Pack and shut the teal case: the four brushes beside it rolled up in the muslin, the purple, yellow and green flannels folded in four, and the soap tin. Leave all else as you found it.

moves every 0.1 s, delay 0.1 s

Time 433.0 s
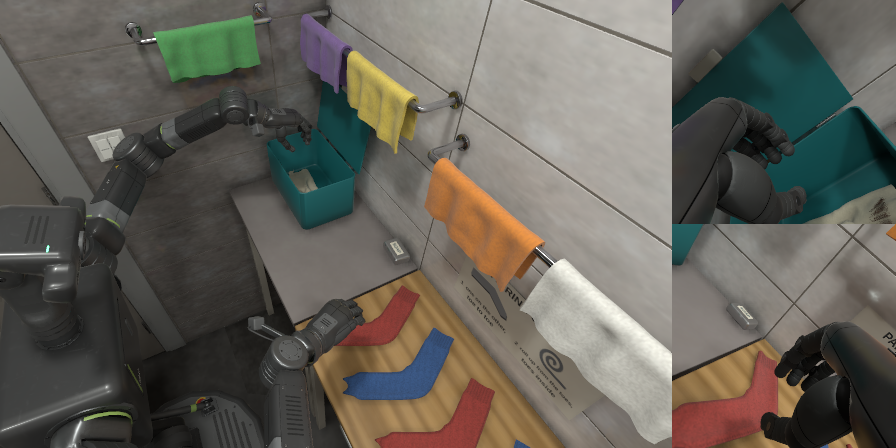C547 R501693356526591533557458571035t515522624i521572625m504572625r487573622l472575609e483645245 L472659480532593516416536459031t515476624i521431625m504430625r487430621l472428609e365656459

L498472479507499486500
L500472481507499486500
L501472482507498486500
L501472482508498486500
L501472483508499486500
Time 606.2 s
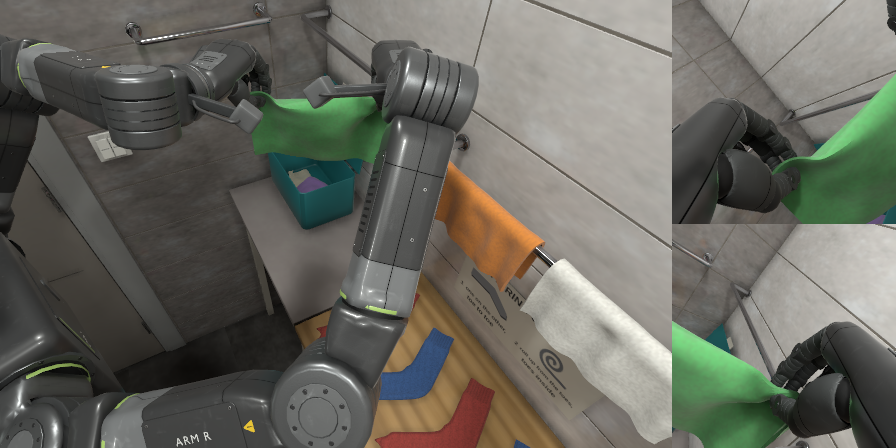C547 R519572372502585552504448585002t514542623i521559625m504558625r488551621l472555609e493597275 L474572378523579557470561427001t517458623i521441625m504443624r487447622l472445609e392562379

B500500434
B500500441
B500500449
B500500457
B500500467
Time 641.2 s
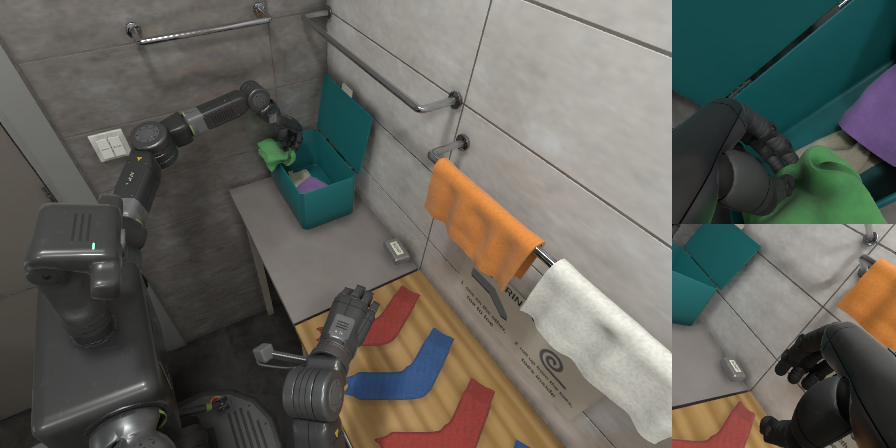C547 R506668347521583552531444577041t514519624i521575625m504575625r488575621l472577609e495696246 L462687509491600496412490453003t509461623i522444625m504442625r487447622l472447609e381647458

L499498498
L499497498
L499497498
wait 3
L501501499
L503504500
L505507501
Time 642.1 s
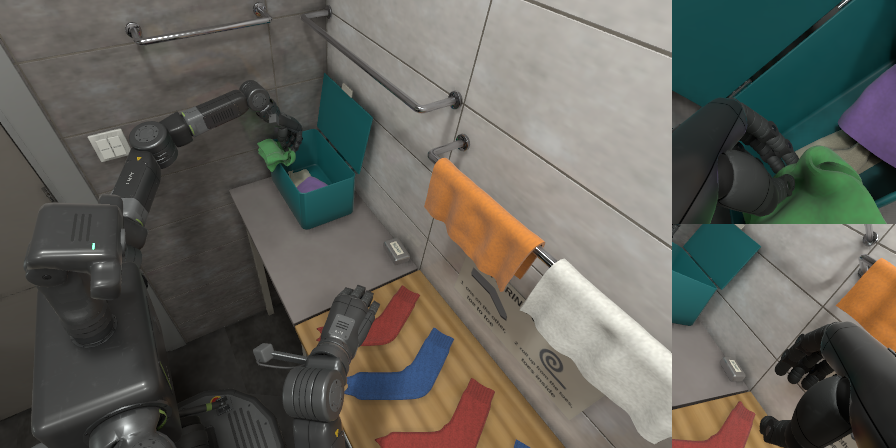C547 R506668347521583552531444577041t514519624i521575625m504575625r488575621l472577609e495696246 L462687509491600496412490453003t509461623i522444625m504442625r487447622l472447609e381647458

L507509502
L508511502
L508512502500499500500
L507512502
L507511502
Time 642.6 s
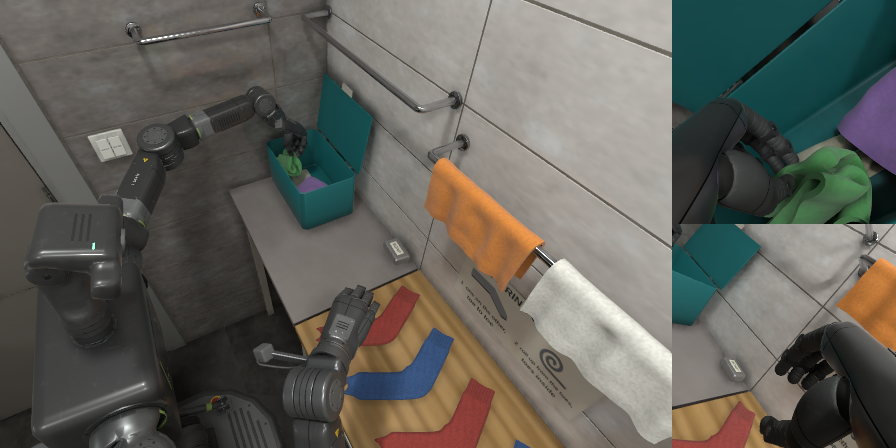C547 R506668347521583552531444577041t514519624i521575625m504575625r488575621l472577609e495696246 L466693511491599495413490453003t509461623i522444625m504442625r487447622l472447609e386649458

L508510502500500500500
L508510503
L507510503501500499500
L507509502501500498500
L506508503501500497500
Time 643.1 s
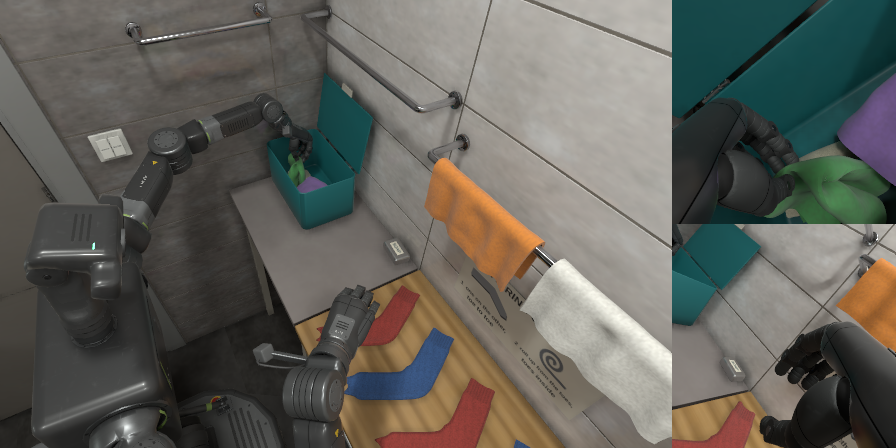C547 R506668347521583552531444577041t514519624i521575625m504575625r488575621l472577609e495696246 L470700513491600496412490453003t509461623i522444625m504442625r487447622l472447609e391652458

L506509502501500498500
L507509502502500498500
L508508502502500498500
L507508503502500497500
L506508502
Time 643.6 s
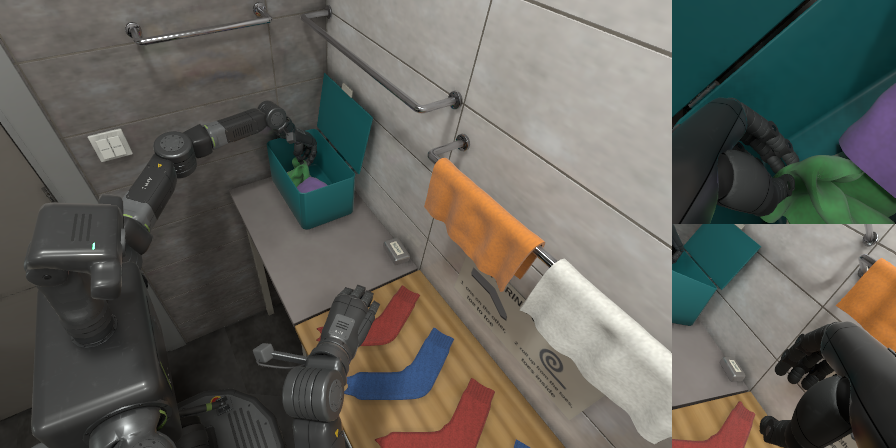C547 R506668347521583552531444577041t514519624i521575625m504575625r488575621l472577609e495696246 L474704515495600498412495453003t509461623i522444625m504442625r487447622l472447609e393655458

L504508501501500497500e503502500
L504506501502500497500
L502505501
L501504500501500499500
hold
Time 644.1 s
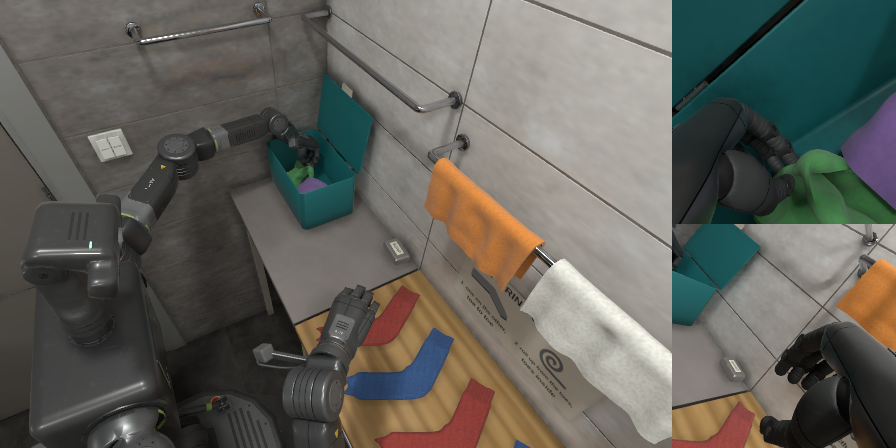C547 R506668347521583552531444577041t514519624i521575625m504575625r488575621l472577609e494695246 L476709516499600500412499453003t509461623i522444625m504442625r487447622l472447609e394656457

hold
hold
hold
hold
hold
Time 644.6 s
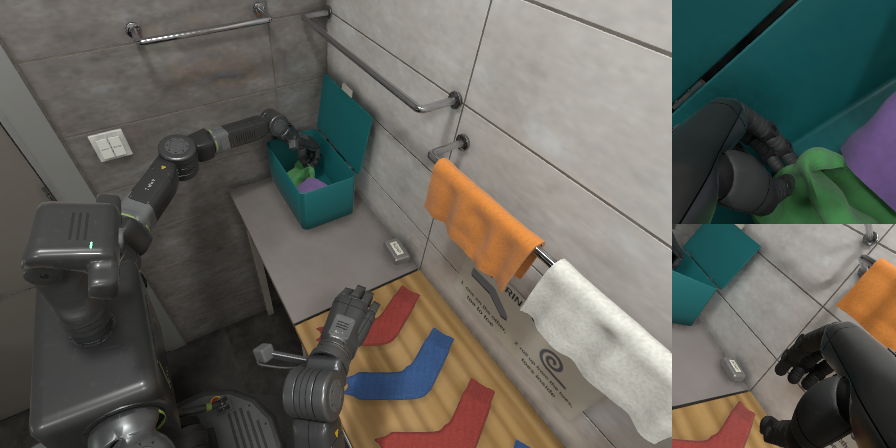C547 R506668347521583552531444577041t514519624i521575625m504575625r488575621l472577609e494695246 L476709516499600500412499453003t509461623i522444625m504442625r487447622l472447609e394656457

hold
hold
hold
hold
hold
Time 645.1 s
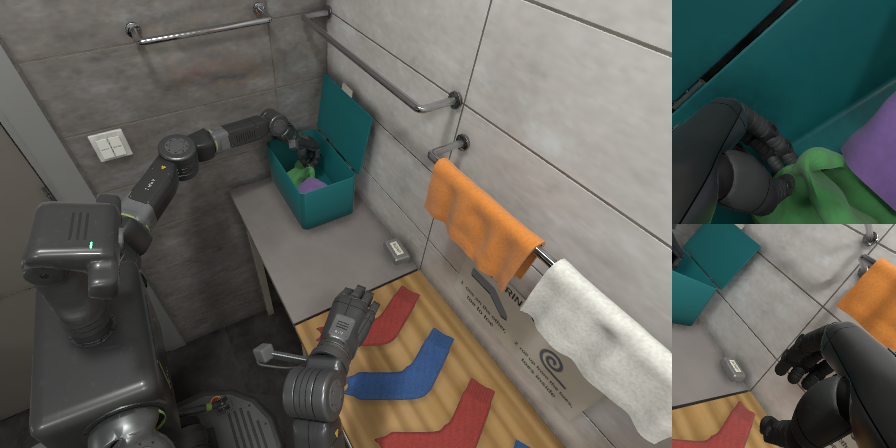C547 R506668347521583552531444577041t514519624i521575625m504575625r488575621l472577609e494695246 L476709516499600500412499453003t509461623i522444625m504442625r487447622l472447609e394656457

hold
hold
hold
hold
hold
L500501499500500499500
